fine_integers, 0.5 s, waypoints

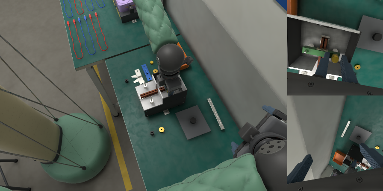R 898 -269 329, 22 56 -80, -61 -56 -56, 110. L 723 -19 118, 0 0 -100, 27 -96 0, 26. Base. Camera 666 -416 836, -6 47 -88, 99 -6 -10
89798,-26919,32908,-23286,9104,25,11000,72334,-1944,11760,31118,4274,-76,2592,0,0,0

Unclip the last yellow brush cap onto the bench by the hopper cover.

89797,-26882,32922,-23289,9106,28,11000,72366,-1962,12040,31128,4275,-93,0,-2,0,5
